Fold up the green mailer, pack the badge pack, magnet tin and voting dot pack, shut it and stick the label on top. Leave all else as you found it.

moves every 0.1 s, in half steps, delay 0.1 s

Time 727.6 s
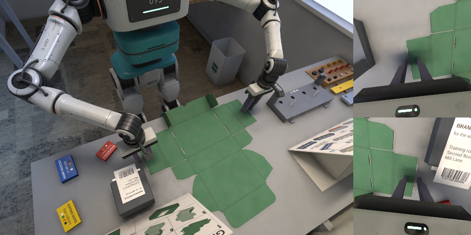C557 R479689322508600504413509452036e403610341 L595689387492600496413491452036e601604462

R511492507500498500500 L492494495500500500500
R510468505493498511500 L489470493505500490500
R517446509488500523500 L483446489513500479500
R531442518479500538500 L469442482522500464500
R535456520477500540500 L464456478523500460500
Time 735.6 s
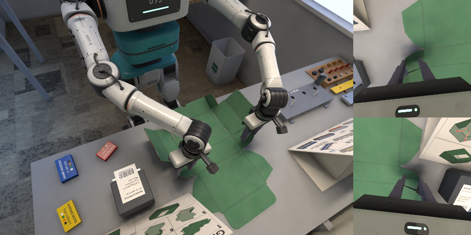C557 R515683306501600500413501451045e448606343 L588683348499600500413500450045e583604423

R471520484511500481500 L529518516489500517500
R475516486505500490500 L523514512495500508500
R494514498 L504514502496500506500
R519508509 L483510491
R533500518504500496500 L469500482498500504500
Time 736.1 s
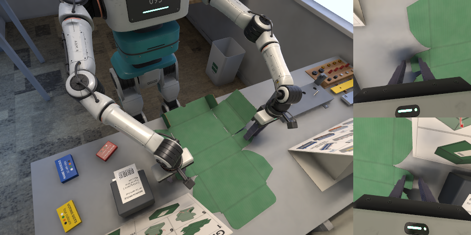C557 R511687304513599507414515451044e441609342 L592687350486599493414484451044e586607427

R529474518513500479500 L465474480487500521500
R523446514523500460500 L475446486477500540500
R536436524527500452500 L462436479473500546500
R546446527523500458500 L456446473477500542500
R548462527518500471500 L452462471482500529500
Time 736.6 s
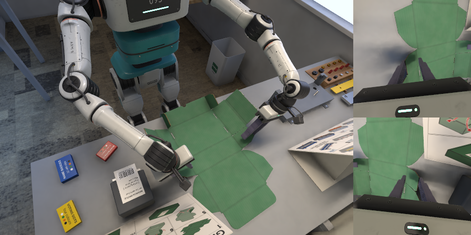C557 R520677309540589522423546456045e434611341 L583677345460589478423455456044e588608431

R550478529511500481500 L450478471489500519500
R550496529507500487500 L450496473493500513500
R550510529505500492500 L450512471495500508500
R548520529504500494500 L452520471496500506500
R548522529 L452520471498500506500
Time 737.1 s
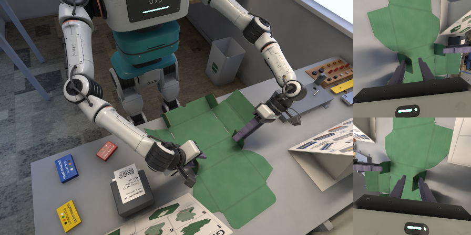C557 R534674317552580530430560461045e440614343 L570675337448580471430440460044e585612429

R535526520502500498500 L464526478
R523530512 L477530488
R510530505 L490530495
R504524502 L496522498
R500512500 L500512500
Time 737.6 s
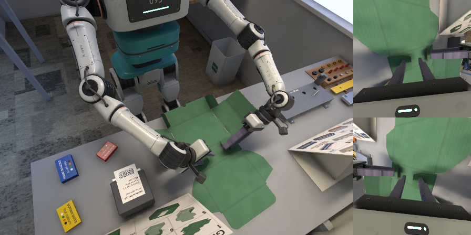C557 R541681321553579531431562461044e446616346 L563681333446579470432439461044e580615425

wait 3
L500506500
hold
hold
R496502498 L502504502
R483486489 L517486509
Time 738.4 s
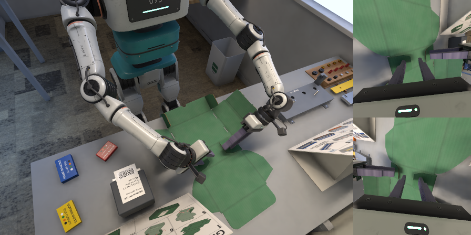C557 R541682321554579530432562461044e447617346 L563682333446579470432439461044e580615425

R469468480498502502500 L531468518500500496500
R464460476485504513500 L540460521503496480500
R463470481470506526491 L538472523509494463496
R465498484467504540500 L534498524519496451500
R465524484468502550482 L530524522528498446492
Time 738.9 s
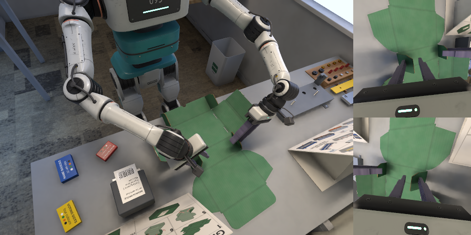C557 R531676316538591513420540455044e439609341 L572676339469592475420460455044e588607430

R467536484468500556500 L529536520532500446500
R469534484470500552500 L529534520530500448500
R481518491482500531500 L521518513518500467500
R492504497493500513500
hold
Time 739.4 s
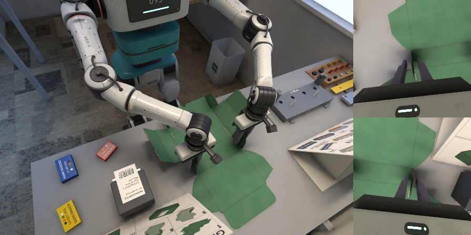C557 R525682313504600494413500451026e453604345 L578682343504600494413500450036e581603421

R500500500500500500500
hold
hold
R504500504500500500474 L479494538525500514500
R508500505 L459486573550500527497
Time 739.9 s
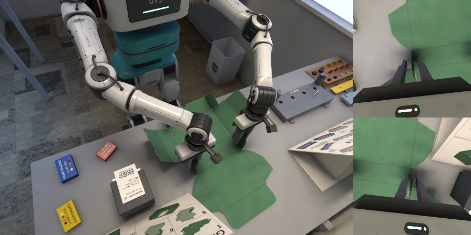C557 R525682313503600494413500451026e454604345 L576682346499600502413500451036e580603419

L457482571550500529500
L466486557540500523500
L480492533523500512500
R500500500498500498500
R498496502485500491500
